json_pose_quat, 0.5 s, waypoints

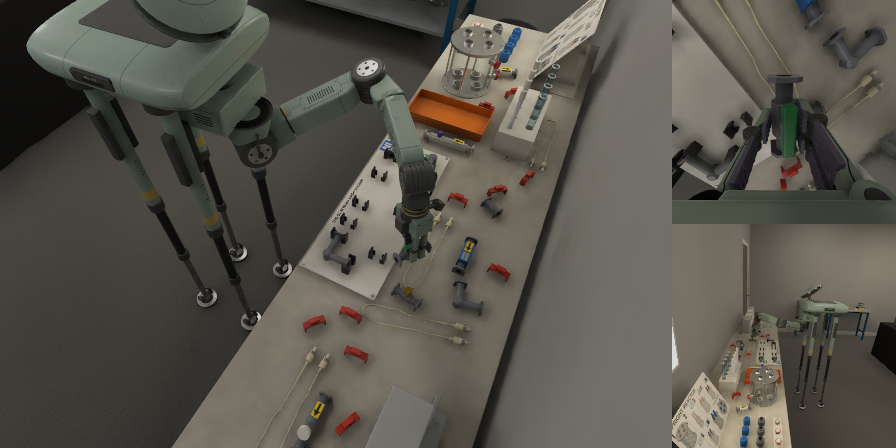R 730 -71 124, 13 -9 -99, 79 -59 16, 29. Base. Camera 805 -709 1080, -25 53 -81, 91 41 -1
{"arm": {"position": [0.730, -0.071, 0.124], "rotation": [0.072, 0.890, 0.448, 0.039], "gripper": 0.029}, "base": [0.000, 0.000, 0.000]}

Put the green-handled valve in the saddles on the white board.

{"arm": {"position": [0.630, 0.105, 0.124], "rotation": [0.065, 0.818, 0.569, 0.044], "gripper": 0.000}}
